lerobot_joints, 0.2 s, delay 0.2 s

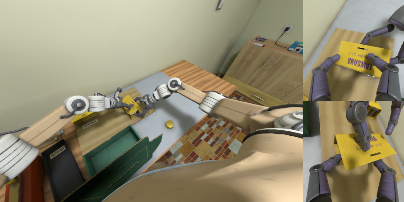R joints 43 24 -42 67 -57 -9 92, 500 -99 38, 29 69 -67, 94 -6 34, 67, tips 0 -39 145, 0 45 146. L joints 62 5 -73 64 -38 -25 150, 544 -55 90, 47 -53 -71, -82 -57 -11, 71, tips 0 45 146, 0 -43 147. Torso joints 531. Base. Camera 89 -32 596, 59 -26 -76, -40 -91 0
{"right_j1.pos": 43.3, "right_j2.pos": 23.5, "right_j3.pos": -42.2, "right_j4.pos": 66.5, "right_j5.pos": -57.2, "right_j6.pos": -9.0, "right_j7.pos": 92.2, "right_grip.pos": 53, "right_thumb_x.pos": 0.0, "right_thumb_y.pos": -38.5, "right_thumb_z.pos": 145.4, "right_index_x.pos": 0.0, "right_index_y.pos": 45.1, "right_index_z.pos": 146.4, "left_j1.pos": 62.3, "left_j2.pos": 4.8, "left_j3.pos": -72.9, "left_j4.pos": 63.7, "left_j5.pos": -37.7, "left_j6.pos": -25.4, "left_j7.pos": 150.5, "left_grip.pos": 56, "left_thumb_x.pos": 0.0, "left_thumb_y.pos": 44.9, "left_thumb_z.pos": 146.2, "left_index_x.pos": 0.0, "left_index_y.pos": -42.8, "left_index_z.pos": 146.8, "t1.pos": 530.5, "forward.pos": 0.0, "left.pos": 0.0, "turn_left.pos": 0.0}

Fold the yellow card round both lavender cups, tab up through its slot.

{"right_j1.pos": 39.7, "right_j2.pos": 24.1, "right_j3.pos": -40.9, "right_j4.pos": 71.4, "right_j5.pos": -54.0, "right_j6.pos": -14.6, "right_j7.pos": 96.2, "right_grip.pos": 59, "right_thumb_x.pos": 0.0, "right_thumb_y.pos": -46.9, "right_thumb_z.pos": 146.4, "right_index_x.pos": 0.0, "right_index_y.pos": 43.0, "right_index_z.pos": 146.6, "left_j1.pos": 62.3, "left_j2.pos": 4.7, "left_j3.pos": -72.9, "left_j4.pos": 63.4, "left_j5.pos": -37.6, "left_j6.pos": -25.2, "left_j7.pos": 150.3, "left_grip.pos": 56, "left_thumb_x.pos": 0.0, "left_thumb_y.pos": 43.2, "left_thumb_z.pos": 146.2, "left_index_x.pos": 0.0, "left_index_y.pos": -43.1, "left_index_z.pos": 146.8, "t1.pos": 530.0, "forward.pos": 0.0, "left.pos": 0.0, "turn_left.pos": 0.0}
